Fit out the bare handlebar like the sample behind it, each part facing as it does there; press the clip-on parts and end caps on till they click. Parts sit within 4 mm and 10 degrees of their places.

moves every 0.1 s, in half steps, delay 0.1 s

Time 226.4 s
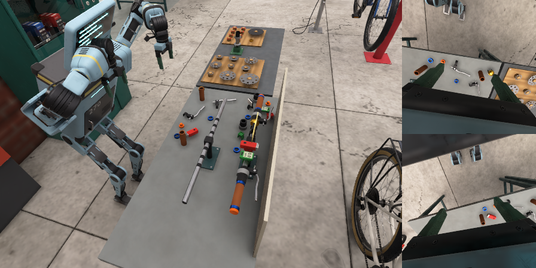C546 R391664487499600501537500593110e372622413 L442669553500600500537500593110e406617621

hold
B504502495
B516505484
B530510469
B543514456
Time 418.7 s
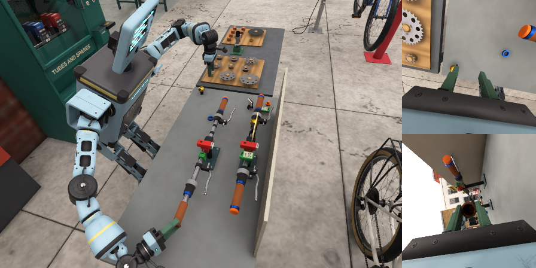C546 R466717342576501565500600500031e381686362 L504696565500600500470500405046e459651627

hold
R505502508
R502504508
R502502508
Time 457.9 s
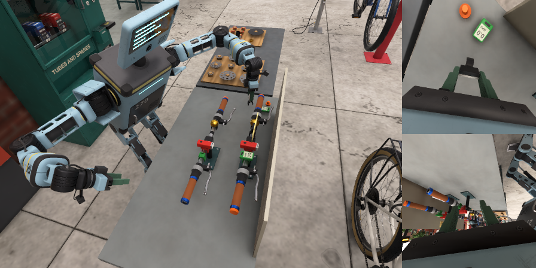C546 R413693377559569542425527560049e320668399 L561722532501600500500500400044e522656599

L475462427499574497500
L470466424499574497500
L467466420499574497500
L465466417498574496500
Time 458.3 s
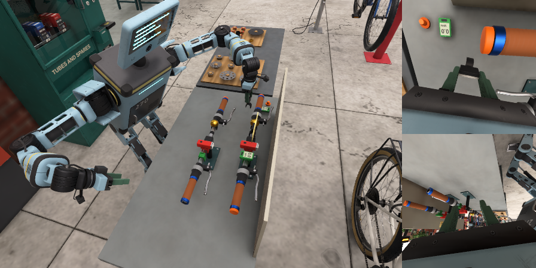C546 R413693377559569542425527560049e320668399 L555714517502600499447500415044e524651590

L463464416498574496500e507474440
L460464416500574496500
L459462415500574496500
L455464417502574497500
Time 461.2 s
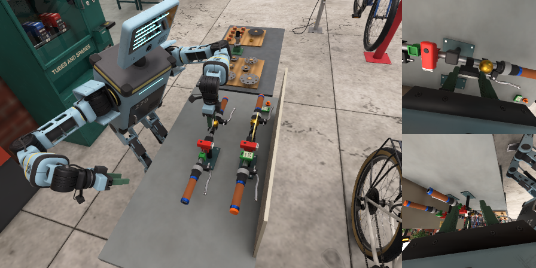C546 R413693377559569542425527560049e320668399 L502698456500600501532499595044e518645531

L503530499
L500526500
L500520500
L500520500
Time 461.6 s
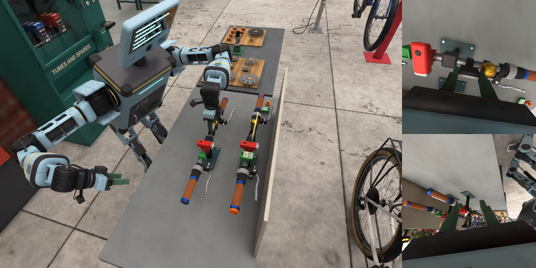C546 R413693377559569542425527560049e320668399 L502704456500600501533499594044e519649530

L500524500
L500524500
L500532500
hold
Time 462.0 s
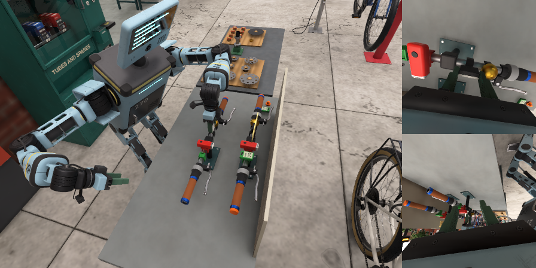C546 R413693377559569542425527560049e320668399 L502706456501600501533498594044e519650530

L500534500500500500500
hold
hold
L500516500
L500502500500500500515
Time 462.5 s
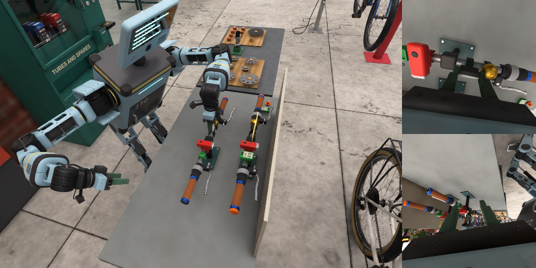C546 R413693377559569542425527560049e320668399 L502706456501600501533499594044e519650530

L500500500
hold
hold
hold
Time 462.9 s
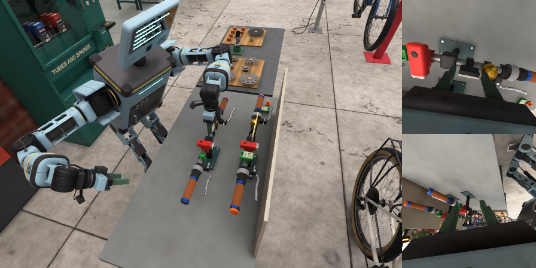C546 R413693377559569542425527560049e320668399 L502706456501600501533498594059e519650530

L500498500
hold
hold
hold
L507486497
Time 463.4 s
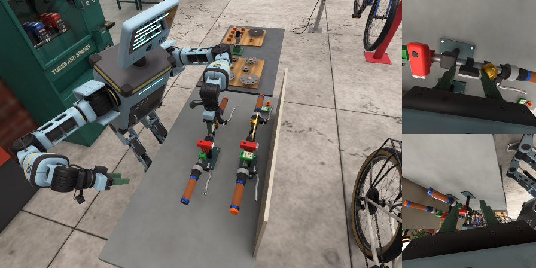C546 R413693377559569542425527560049e320668399 L502706456501600501533499594059e519650530

L514472497500494500500e494478501
L520466503496468502500
L526468511493440503500
L533476523491426506500
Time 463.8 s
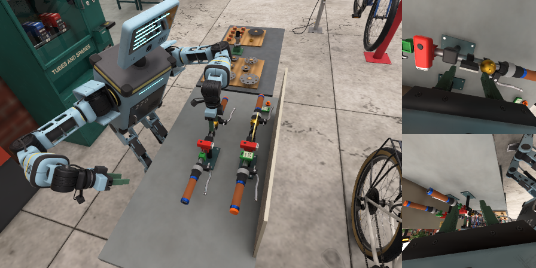C546 R413693377559569542425527560049e320668399 L504701455501600500523500597059e519647531

L535488534491424506500
L536498544492426509500
L537504549491426511500
L540510553492426514500e521506579
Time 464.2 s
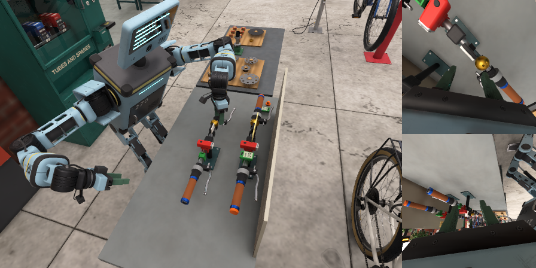C546 R413693377559569542425527560049e320668399 L512698462497600493468506595059e523646543

L540512556493426515500e517506579
L540514560495426516500e513510581
L539518562494426517519e510516582
L541520563496426518500e505516586
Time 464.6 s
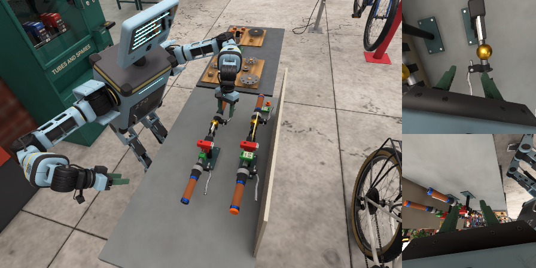C546 R413693377559569542425527560049e320668399 L520700474493599485423504563059e527647560

L542520564496428518500
L543524567496428521500
L542524569498428522500
L542524569500428523500
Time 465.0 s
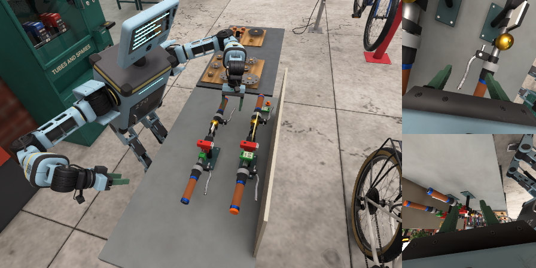C546 R413693377559569542425527560049e320668399 L529705488490597476401493513078e527652578

L543524567501428524500
L546526566501430524500
L546528566501430524500e480514558
L546528566502430527500
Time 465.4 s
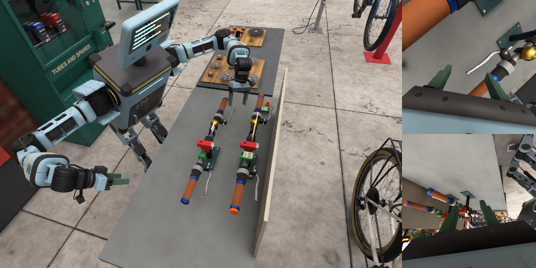C546 R413693377559569542425527560049e320668399 L539710503487595470411476461078e524657594

L548526563502430527500
L550526560505430527500
L550530555506430528500
L553528552506430528500
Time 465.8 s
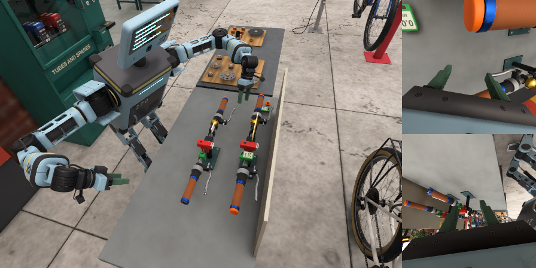C546 R413693377559569542425527560049e320668399 L549716517486592465449462422078e520661604

L555530548506430528500
L556528542506430528500e496506507
L558528536505432529500e502500497
L557528529505432529500
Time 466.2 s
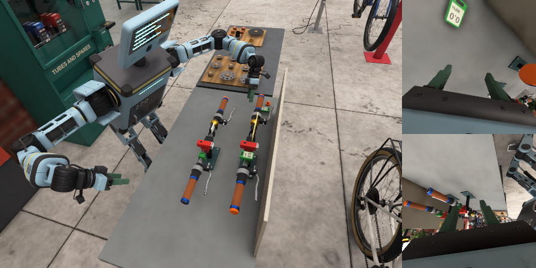C546 R413693377559569542425527560049e320668399 L561722527486591461504461408078e519663607

L559530523505432529500
L559528516504432531500
L557530510505432534500
L553532502505434534500
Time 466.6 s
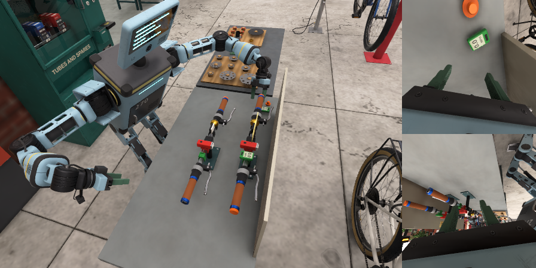C546 R413693377559569542425527560049e320668399 L573728532486589457557472423078e521665603

L548532499505436534500
L535530496504442531500
L525526494503454525500
L513520494500472514500
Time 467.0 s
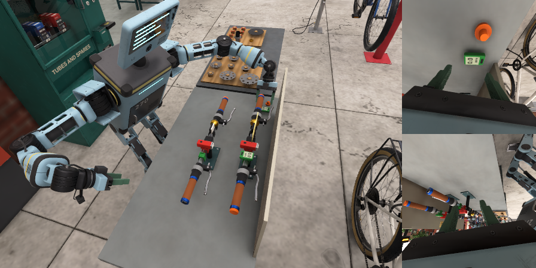C546 R413693377559569542425527560049e320668399 L583735532485587454590493458078e525668593

L505516496501488506500
hold
hold
hold
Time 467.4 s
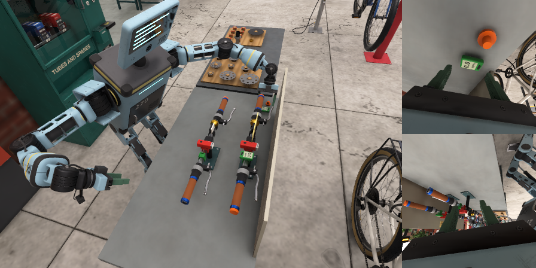C546 R413693377559569542425527560049e320668399 L585738531485587453595500470078e526670590

L501522494
L503542488498500499500
L500542488
L500526493
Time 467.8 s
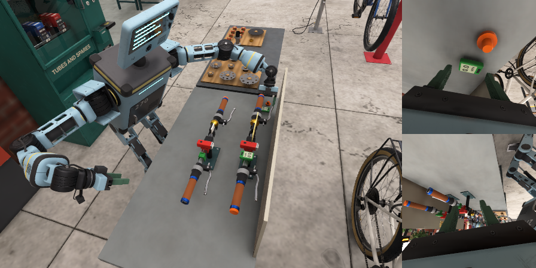C546 R413693377559569542425527560049e320668399 L585743530485587452595500470078e527673588

L499512497
hold
hold
L500500500500500500460
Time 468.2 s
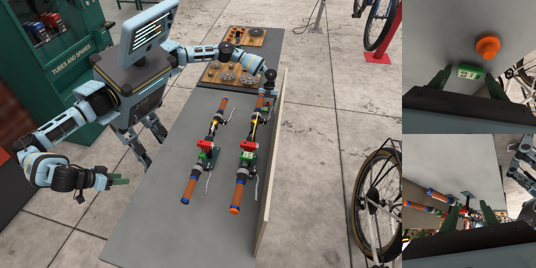C546 R413693377559569542425527560049e320668399 L585746529485586452595500470078e527674587

L500500500500500500460
L500500500500500500460
L500500500500500500460
L500500500500500500490
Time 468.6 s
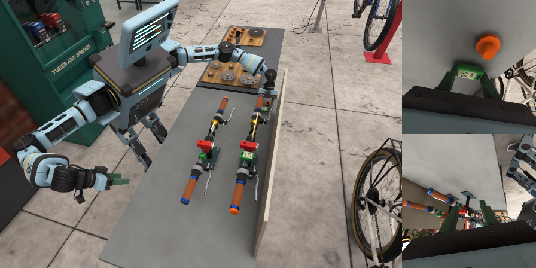C546 R413693377559569542425527560049e320668399 L585746529485586452595500470053e527674587

L500500500500500500490
L500500500500500500490
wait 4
L502484504e498486503
L502468508e499476509
L495450508
L482440505
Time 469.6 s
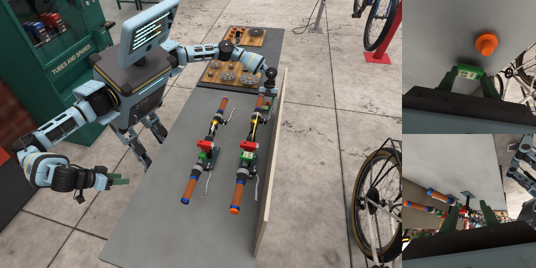C546 R413693377559569542425527560049e320668399 L586743530486586452595499470053e527672587

L462430497
L440428486498498499500
L427432478499496497500
L420436473
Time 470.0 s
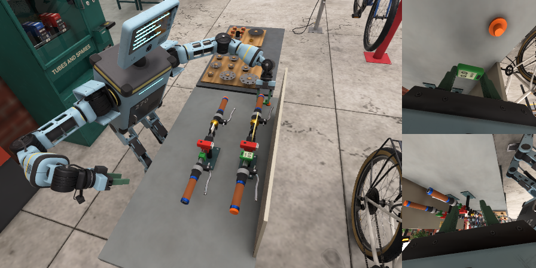C546 R413693377559569542425527560049e320668399 L578729529487586451596499471053e523664599

L418440470
L420442466499500502500
L420442462
L422442456501502503500
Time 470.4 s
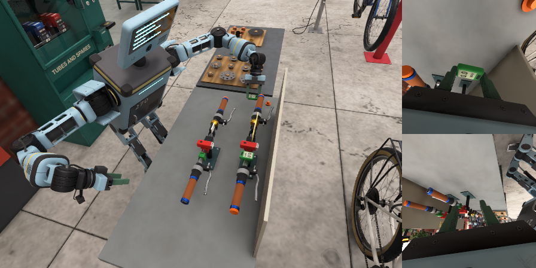C546 R413693377559569542425527560049e320668399 L561716523488587451596497473053e518660609

L429440448501504503500e503472488
L437442442501504503500
L449448447
L458456455499502502500
